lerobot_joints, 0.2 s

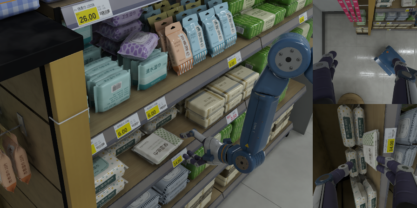R joints 116 27 113 -157 -72 -10, 568 -479 889, 65 -64 -40, -28 28 -92, 55, tips 0 -37 145, 12 35 147, -12 35 146. L joints 172 6 70 5 -85 41, 544 231 1379, 27 -18 -95, -72 -69 -8, 126, tips 0 75 145, 12 -74 147, -12 -74 147. Torso joints 741. Camera 740 364 1681, -6 -80 -59, -100 4 5
{"right_j1.pos": 115.9, "right_j2.pos": 27.2, "right_j3.pos": 113.3, "right_j4.pos": -156.6, "right_j5.pos": -71.6, "right_j6.pos": -10.4, "right_grip.pos": 43, "right_thumb_x.pos": 0.0, "right_thumb_y.pos": -36.6, "right_thumb_z.pos": 145.5, "right_index_x.pos": 11.5, "right_index_y.pos": 34.9, "right_index_z.pos": 146.5, "right_middle_x.pos": -11.5, "right_middle_y.pos": 35.1, "right_middle_z.pos": 146.2, "left_j1.pos": 171.8, "left_j2.pos": 6.0, "left_j3.pos": 69.9, "left_j4.pos": 4.8, "left_j5.pos": -85.1, "left_j6.pos": 41.5, "left_grip.pos": 100, "left_thumb_x.pos": 0.0, "left_thumb_y.pos": 75.1, "left_thumb_z.pos": 145.5, "left_index_x.pos": 11.5, "left_index_y.pos": -74.1, "left_index_z.pos": 146.5, "left_middle_x.pos": -11.5, "left_middle_y.pos": -74.1, "left_middle_z.pos": 146.5, "t1.pos": 740.7}

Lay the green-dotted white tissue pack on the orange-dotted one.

{"right_j1.pos": 122.2, "right_j2.pos": 29.4, "right_j3.pos": 117.5, "right_j4.pos": -154.7, "right_j5.pos": -68.0, "right_j6.pos": -14.8, "right_grip.pos": 49, "right_thumb_x.pos": 0.0, "right_thumb_y.pos": -40.0, "right_thumb_z.pos": 145.5, "right_index_x.pos": 11.5, "right_index_y.pos": 39.1, "right_index_z.pos": 146.5, "right_middle_x.pos": -11.5, "right_middle_y.pos": 39.3, "right_middle_z.pos": 146.2, "left_j1.pos": 171.8, "left_j2.pos": 6.0, "left_j3.pos": 69.9, "left_j4.pos": 4.8, "left_j5.pos": -85.1, "left_j6.pos": 41.5, "left_grip.pos": 100, "left_thumb_x.pos": 0.0, "left_thumb_y.pos": 75.1, "left_thumb_z.pos": 145.4, "left_index_x.pos": 11.5, "left_index_y.pos": -74.1, "left_index_z.pos": 146.5, "left_middle_x.pos": -11.5, "left_middle_y.pos": -74.1, "left_middle_z.pos": 146.5, "t1.pos": 740.7}
